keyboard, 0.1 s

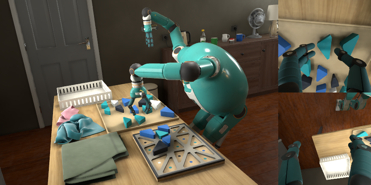R 54 267 1913, 0 100 0, 16 0 -99, 126, tips 0 -75 146, 12 74 147, -12 74 147. L -41 534 1219, 0 100 0, -95 0 -32, 51, tips 0 35 145, 12 -34 146, -12 -33 146. Base. Camera 1361, -3 33 94, 100 9 0

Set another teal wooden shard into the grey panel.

L> f2 s1
